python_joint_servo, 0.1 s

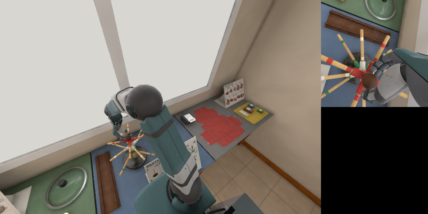R joints -20 26 106 48 -43, 475 139 335, -27 -54 -80, 36 71 -60, 44, tips 15 17 124, 24 77 125, 7 76 125. Torso joints 768. Base. Camera 14 134 966, 65 -35 -67, -48 -88 0
arm.servo_j([-0.351, 0.457, 1.847, 0.836, -0.757])
arm.gripper.move(0.044)
arm.move_thumb(0.015, 0.017, 0.124)
arm.move_index(0.024, 0.077, 0.125)
arm.move_middle(0.007, 0.076, 0.125)
torso.move(0.768)
base.move(0.000, 0.000, 0.000)

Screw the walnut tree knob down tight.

arm.servo_j([-0.387, 0.428, 1.894, 0.818, -1.233])
arm.gripper.move(0.045)
